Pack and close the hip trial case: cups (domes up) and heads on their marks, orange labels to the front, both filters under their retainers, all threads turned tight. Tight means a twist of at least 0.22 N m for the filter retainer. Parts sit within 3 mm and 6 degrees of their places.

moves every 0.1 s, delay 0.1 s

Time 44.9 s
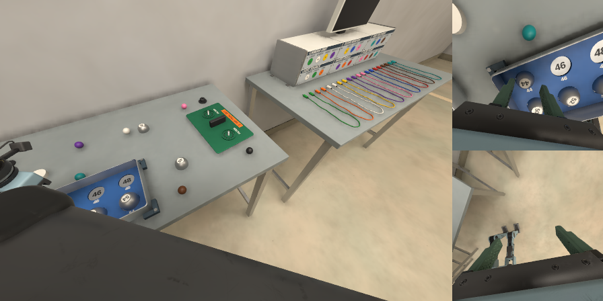C551 R616535277499600501597501476110e631497204 L380603288500600499600500492051e355529217

L552494526e495515553
L553498526
L553499525
L554500524
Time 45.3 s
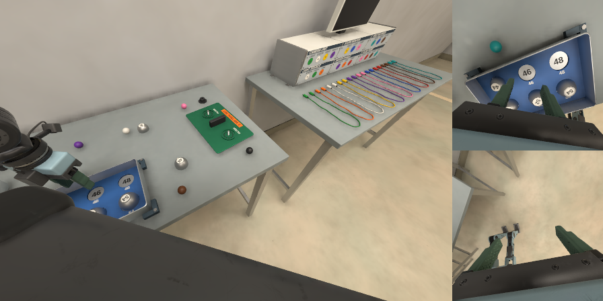C551 R616535277499600500597501476110e631497203 L401598298500600499600500493054e354535238

L554500525
L553500526500500499503
L553500526
L553500525e534513558
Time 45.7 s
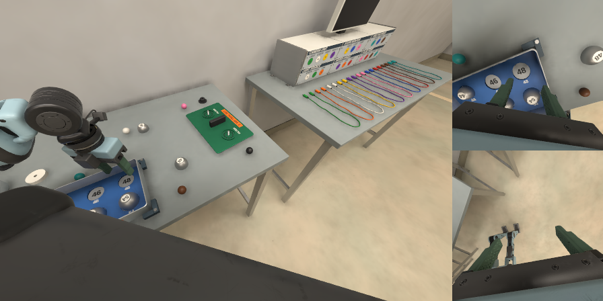C551 R616535277499600500597501476110e631497203 L424598309500600499600500493057e360542266

L553500524
L553500525
L549503523
L543505520500500500503
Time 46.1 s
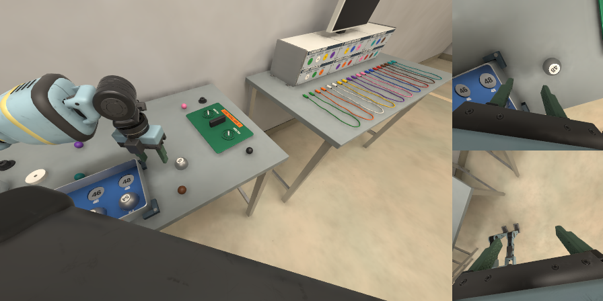C551 R616535277499600500597501476110e631497203 L447598320500600499600500493057e376548290

L529510514
L513513507
L502510501
hold
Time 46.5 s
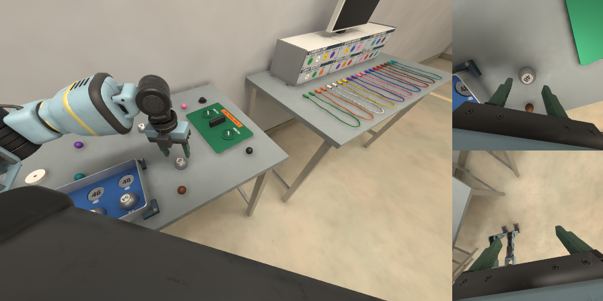C551 R616535277499600500597501476110e630497203 L460602326500600498600500493060e388552300

hold
L500500500
hold
L500500500
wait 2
L500506500
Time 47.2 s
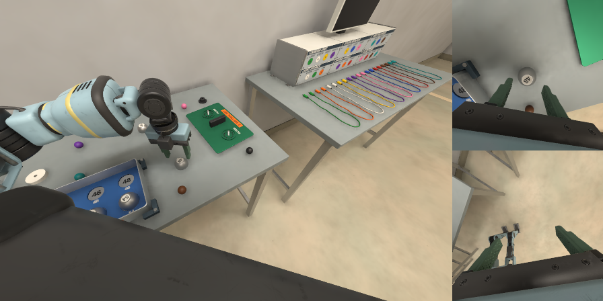C551 R616535277499600501597501476110e631497203 L460603326500600499600500493060e388552300

L500513500
L499521501
L499526501
L499522500
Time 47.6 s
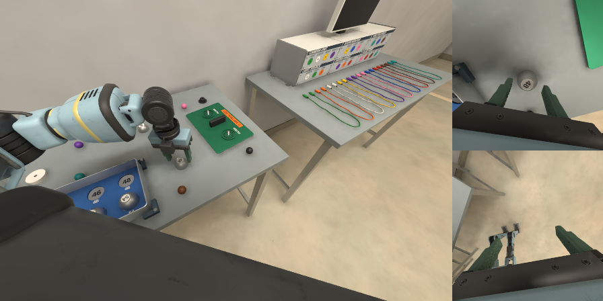C551 R616535277499600501597501476110e631497203 L460610326500600499600500493060e388554299

L500514500e499502499
L500506500
hold
hold
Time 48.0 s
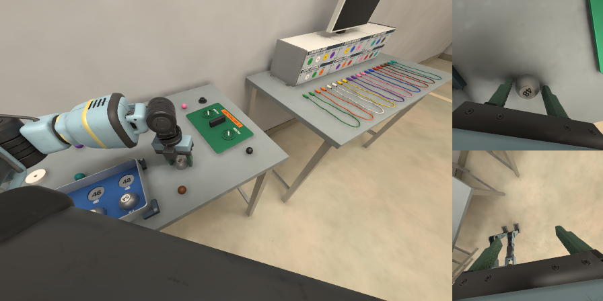C551 R616535277499600501597501476110e631497203 L460615326500600499600500493060e388556299

L500500500500500500460
L500500500500500500460
L500500500500500500460
L500500500500500500490
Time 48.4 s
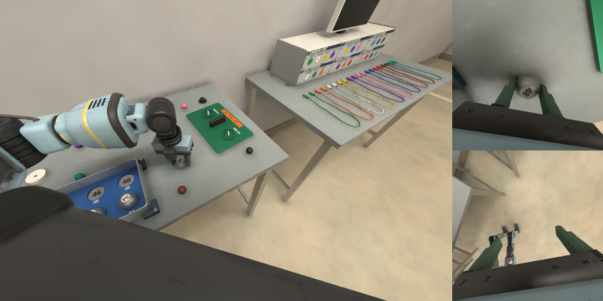C551 R616535277499600501597501476110e631497204 L459615326500600499600500493047e388556299

L500500500500500500490
L500500500500500500490
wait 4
L500493500
L500484500
L497471499
L492460496
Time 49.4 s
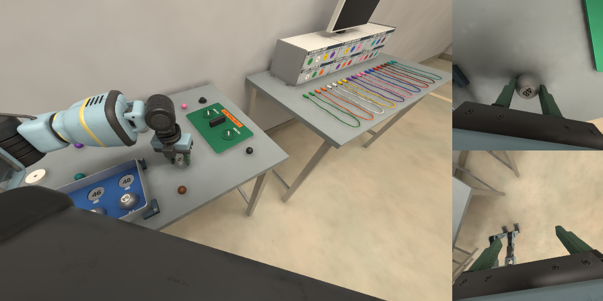C551 R616535277499600500597501476110e631497203 L459612326500600499600500493046e387555299

L478459491
L465466486
L455480482
L450492480
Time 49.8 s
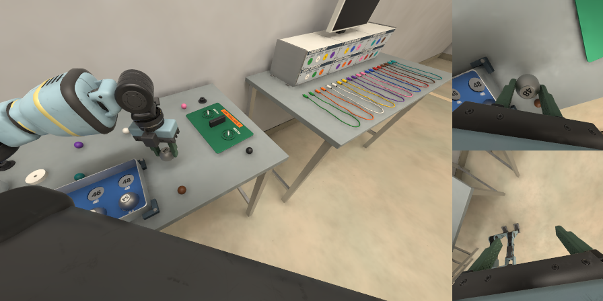C551 R616535277499600501597501476110e630497203 L450596323500600499600500493046e379548293

L447498480
L448500480
L452504481
L460507484
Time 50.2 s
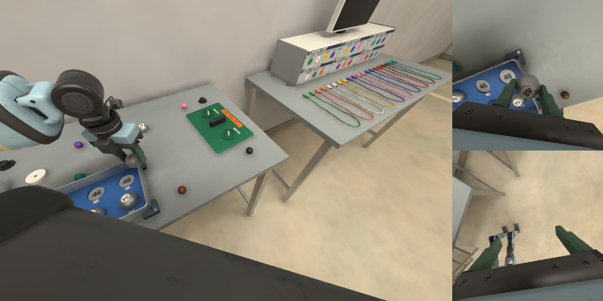C551 R616535277499600501597501476110e631497203 L428594314500600499600499493046e363544273

L475511491
L489513496
hold
L500502500
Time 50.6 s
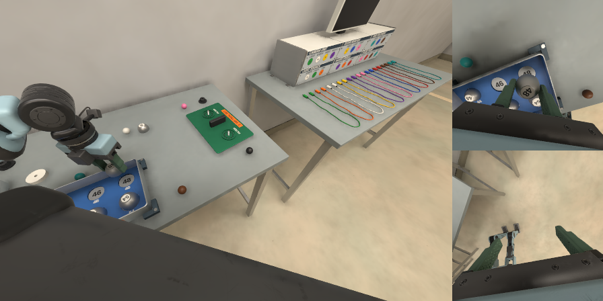C551 R616535277499600501597501476110e631497204 L417598309500600499600499493046e358541260

hold
hold
L500508501
L500518501
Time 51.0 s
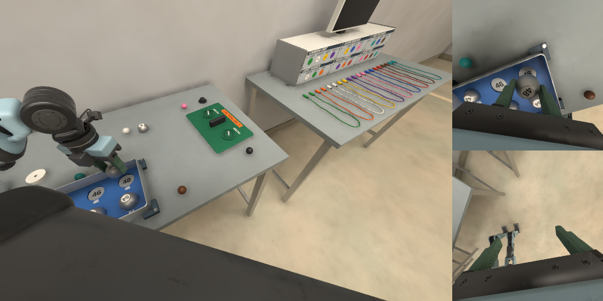C551 R616535277499600501597501476110e631497204 L416599309500600499600500493046e358541260

L500527500
L499532500501500500500
L499526500
L500516500
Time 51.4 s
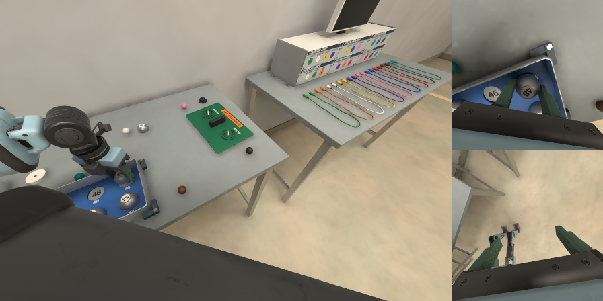C551 R616535277499600501597501476110e631497203 L416611309500600499600500493046e358542261

L500507500
hold
hold
L500500500
hold
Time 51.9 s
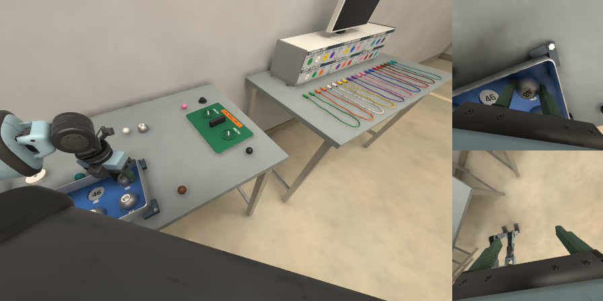C551 R616535277499600501597501476110e631497204 L416613309500600500600500492046e358543261

hold
hold
L500500501500500500510
L500500500500500500509
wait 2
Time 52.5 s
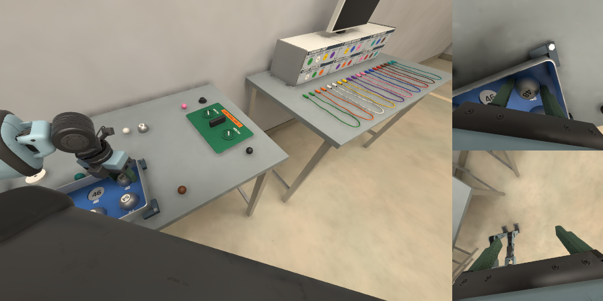C551 R616535277499600501597501476110e631497204 L416613309500600500600500492056e358543261

hold
L499495500
L499488500
L499475504
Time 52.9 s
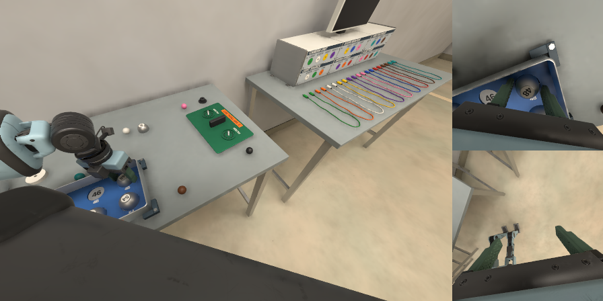C551 R616535277499600501597501476110e631497203 L416613309500600500600500493055e358543261

L499463511
L497468528
L495482546
L494493556
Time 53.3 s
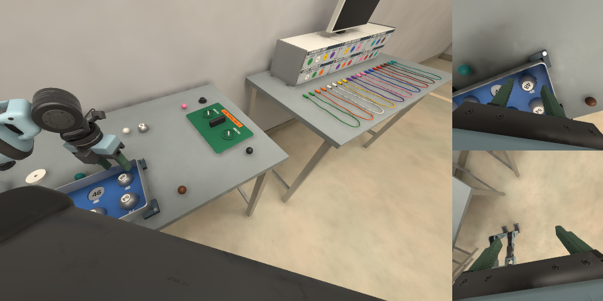C551 R616535277499600501597501476110e631497204 L415600315500600500600500493055e359542263

L493498558
L493499558500500500500e522508536
L493500557500500500503
L494500559
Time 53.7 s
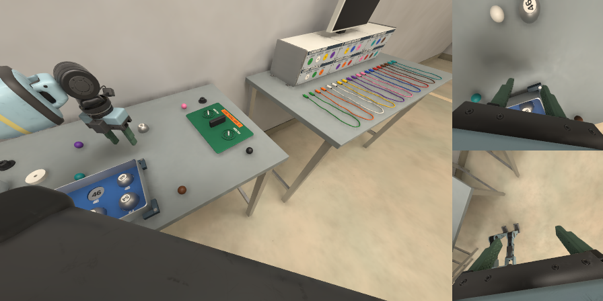C551 R616535277499600501597501476110e631497203 L412598340501600499600499492055e367547278

L494501558
L493503556
L494506550
L496510534
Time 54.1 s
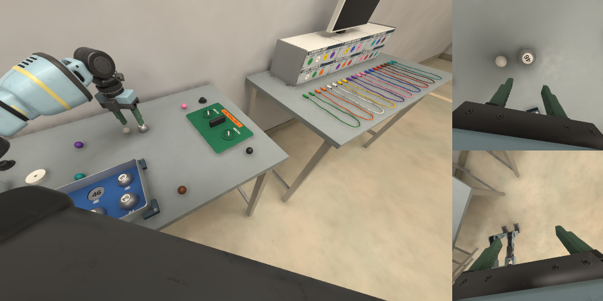C551 R616535277499600501597501476110e631497203 L409598365501600498600499492058e380549294

L498514517
L498511506
L499505501
hold
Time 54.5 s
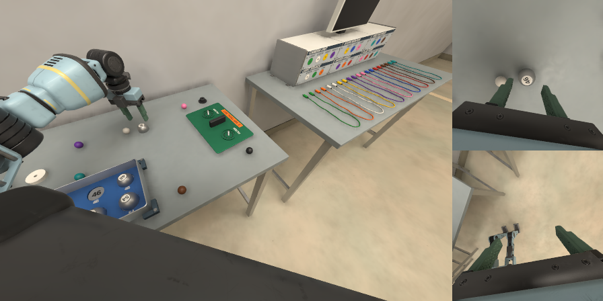C551 R616535277499600501597501476110e631497203 L408603374501600499600499492058e388551300

hold
L500506500
L500513499
L499522499e499505499
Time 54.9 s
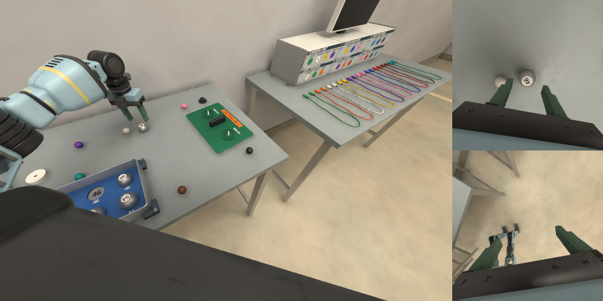C551 R616535277499600501597501476110e631497204 L408604374500600499600499492058e388551300

L499527499
L499522499
L500514500
L500506500
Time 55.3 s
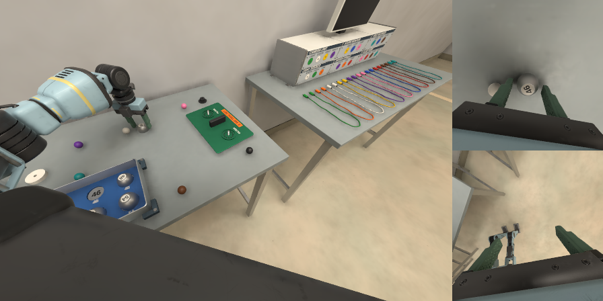C551 R616535277499600501597501476110e631497203 L408614373500600499600499492058e388554299

hold
L500500500
L500500500500500500460
L500500500500500500460
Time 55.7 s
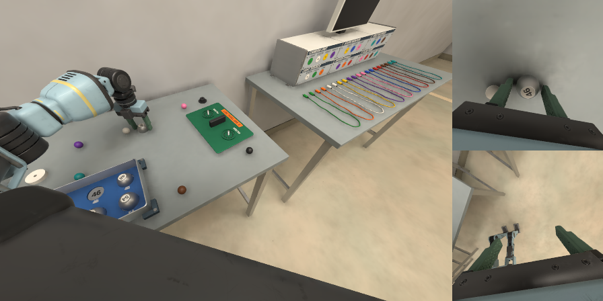C551 R616535277499600501597501476110e631497203 L408615373501600499600499492058e388555299

L500500500500500500460
L500500500500500500490
L500500500500500500490
L500500500500500500490
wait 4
L500493500
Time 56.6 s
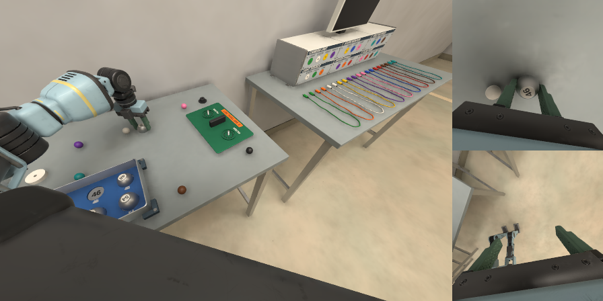C551 R616535277499600501597501476110e631497203 L408615373501600499600499492044e388555299

L500483499
L500468496
L498458489
L495457474
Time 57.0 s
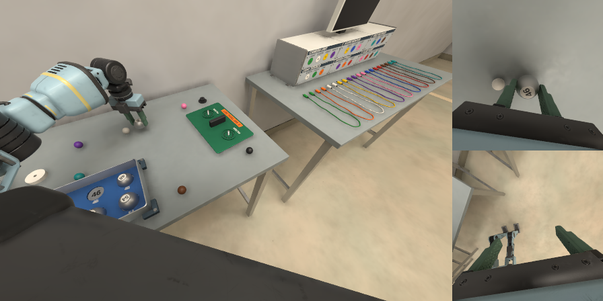C551 R616535277499600500597501476110e631497203 L408605372500600500600500492044e387552299

L493467459e466486471
L492482448e462489462
L491494442e463493457
L491500441e467492456
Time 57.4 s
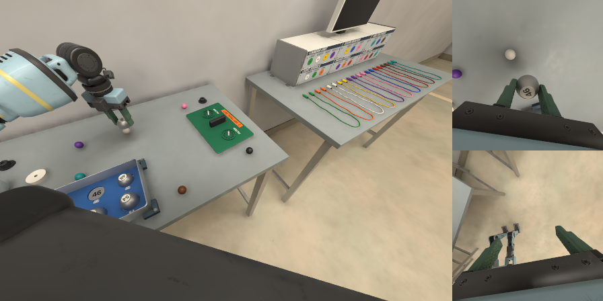C551 R616535277499600501597501476110e631497204 L405594354500600500600500492044e373547287

L491501441
L491501441
L491501440
L491501440
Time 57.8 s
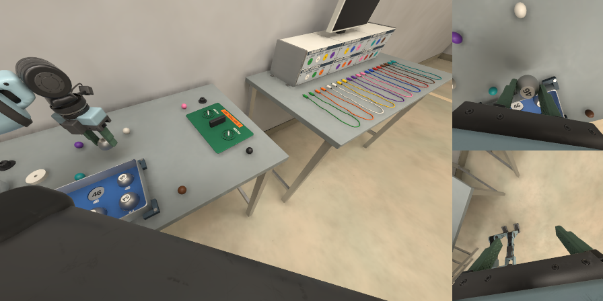C551 R616535277499600500597501476110e631497203 L402594332500600500600500492044e360542266

L491502441
L491504444e491483447
L493507451e495489453
L496511469e498493470
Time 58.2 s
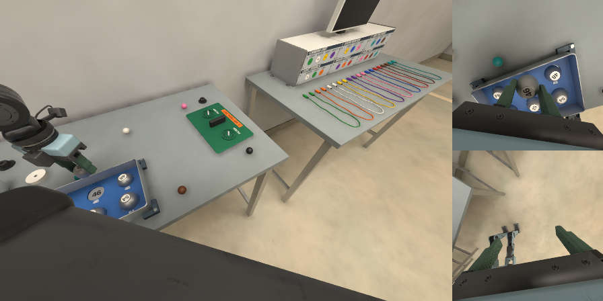C551 R616535277499600500597501476110e631497204 L398594304500600500600500492044e354534243

L498514487
L499510497
hold
hold
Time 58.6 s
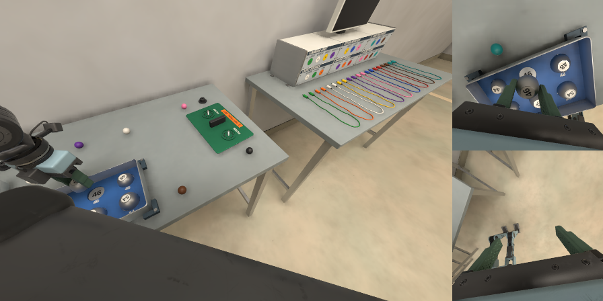C551 R616535277499600500597501476110e631497203 L397599298501600499600499492044e354532235

hold
L500508500
L500518501
L500528501
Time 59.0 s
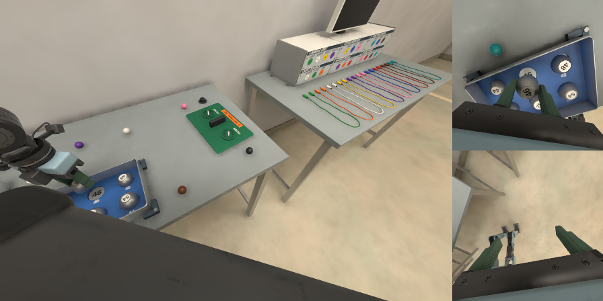C551 R616535277499600501597501476110e631497204 L397602298501600499600499492044e354532235

L501532501
L500527500
L500517500
L500508500
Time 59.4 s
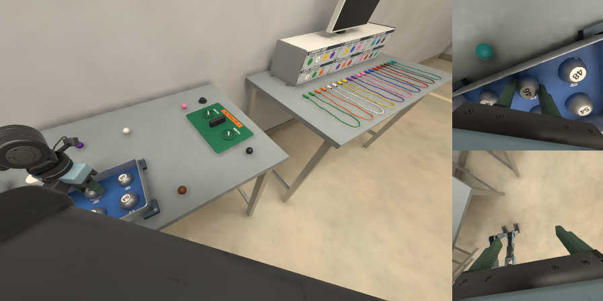C551 R616535277499600501597501476110e631497203 L397613298501600499600499492044e354533239

hold
hold
L499500500
L499495500
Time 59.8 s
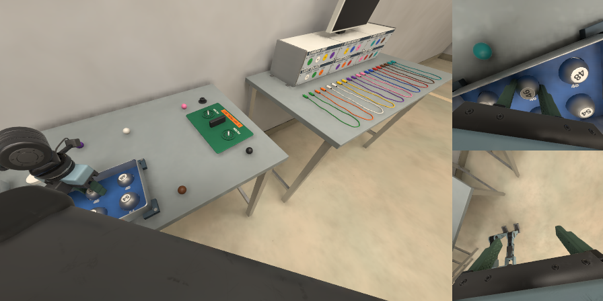C551 R616535277499600501597501476110e631497204 L397614298501600499600499492044e354533240

L500488500
L500483500
L500485500
L500490500
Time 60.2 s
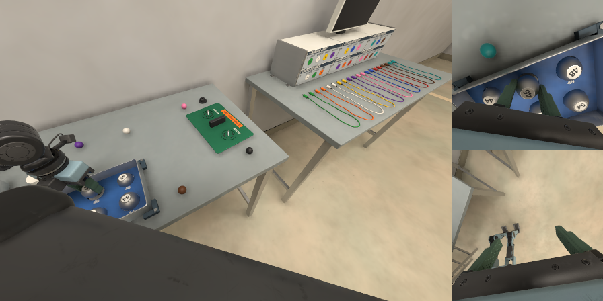C551 R616535277499600501597501476110e631497204 L397609298501600499600499493044e354532238

L500495500
hold
hold
L500508500
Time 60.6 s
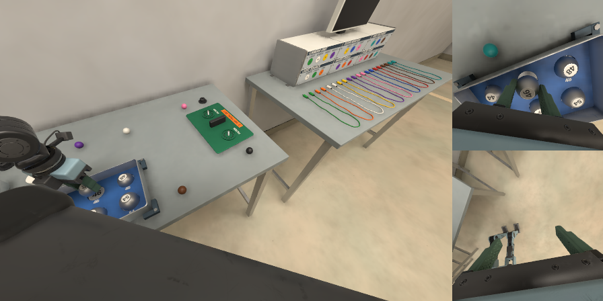C551 R616535277499600501597501476110e631497204 L397607298501600499600499492044e354532237

L500517500e500507504
L500519501e499506504
L501515501
L500508500
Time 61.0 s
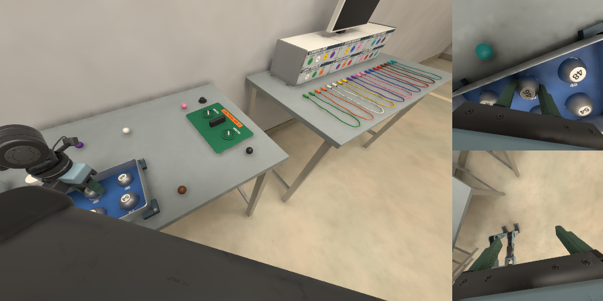C551 R616535277499600501597501476110e631497203 L397613298501600499600499493044e354534239

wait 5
L499503499
L499502500
hold
L499502501
L500502501
L501502500
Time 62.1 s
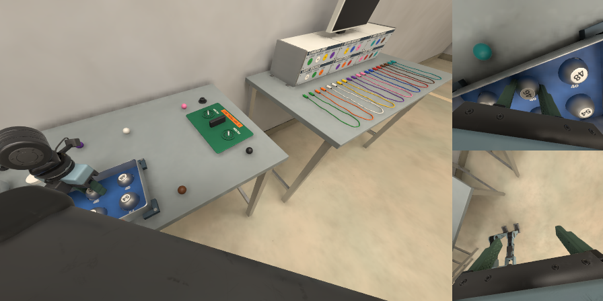C551 R616535277499600501597501476110e631497204 L397614298501600499600499492043e354534240

L500502499
hold
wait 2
L499502498
hold
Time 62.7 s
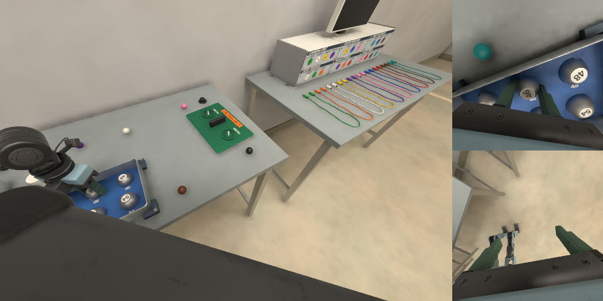C551 R616535277499600501597501476110e631497204 L397614298501600499600499492043e354534240

L498501499
L499501501
L500502501
hold
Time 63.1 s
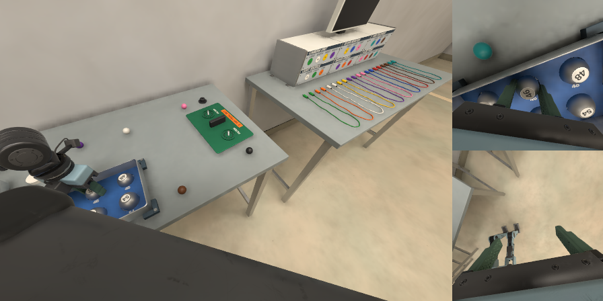C551 R616535277499600501597501476110e631497204 L397614298501600499600499493043e354533240

L500503500
hold
L500502500
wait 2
L499501500500500500500
L499502501
L499502502
L499502503
hold
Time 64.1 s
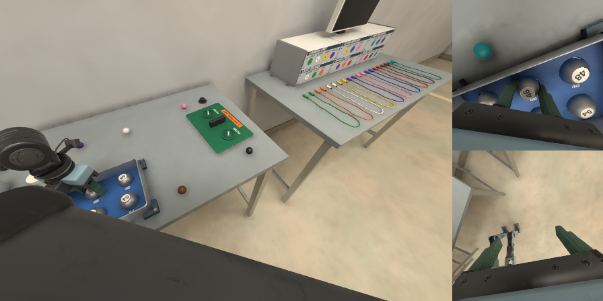C551 R616535277499600501597501476110e630497204 L397614298500600499600500493043e354534240

L499501505
L500502505
L500502505
L501502504
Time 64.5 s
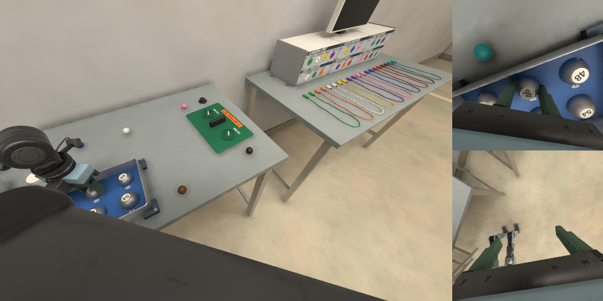C551 R616535277499600501597501476110e631497204 L397614299500600498600500493043e354534241

L501501503501499500500
L501501502
L500501500
hold
L500502499
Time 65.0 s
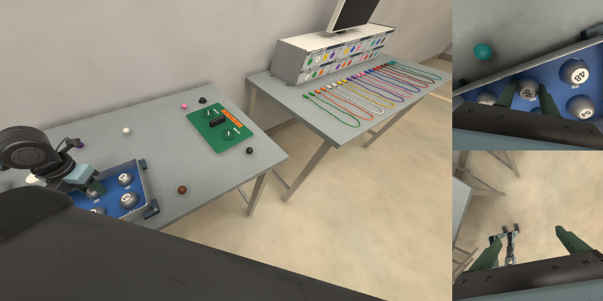C551 R616535277499600501597501476110e631497204 L397614298500600499600500494043e354534240

L500502498
L500502498500499500500
hold
L500501499
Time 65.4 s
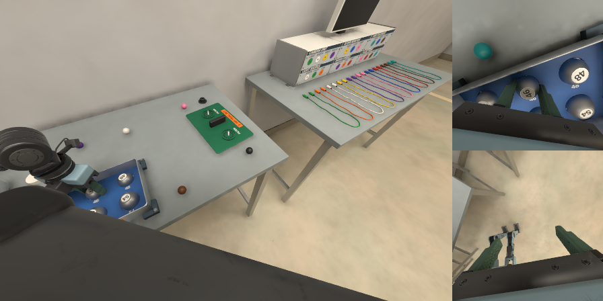C551 R616535277499600501597501476110e631497204 L397614298500600500600500494043e354533240

L501502499
L501502499
L501502498
L502502498
L501501498
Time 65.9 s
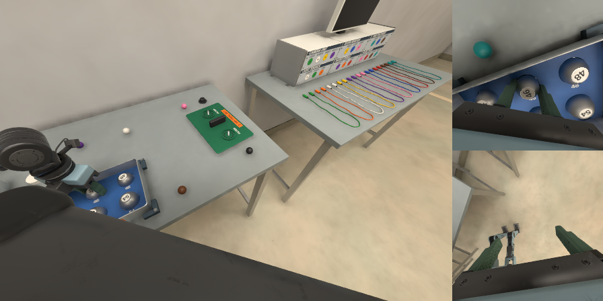C551 R616535277499600501597501476110e631497204 L397614298500600500600500495043e354533240

L501502497
L501502496
hold
L500502495
L499502495
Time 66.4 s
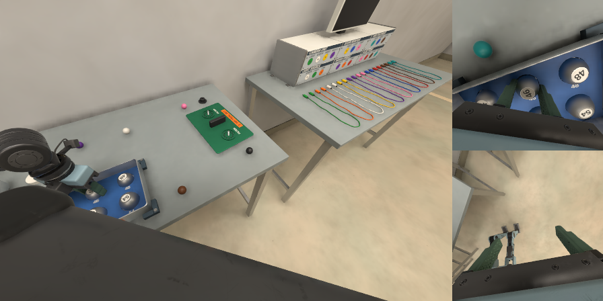C551 R616535277499600500597501476110e631497203 L397614298500600500600500495043e354533239

L498502495
L498502497
L497502498
L496502499
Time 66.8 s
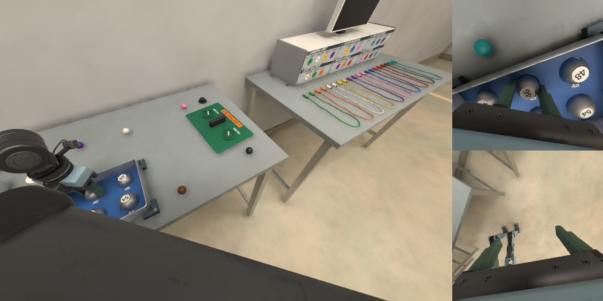C551 R616535277499600500597501476110e631497203 L397614297500600500600500495043e354533238

L496502499
L496502500
L495502502
hold
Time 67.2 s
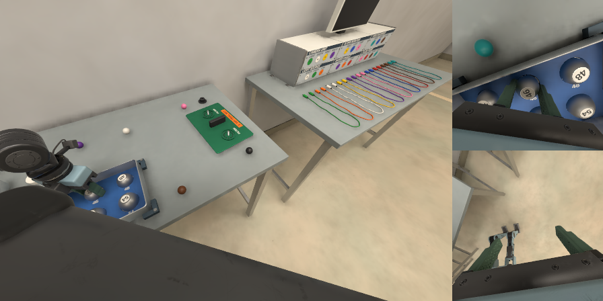C551 R616535277499600501597501476110e630497204 L396614297501600500600499495043e353533238

L496503502
L497502501
L499501501500499500500
L500499500
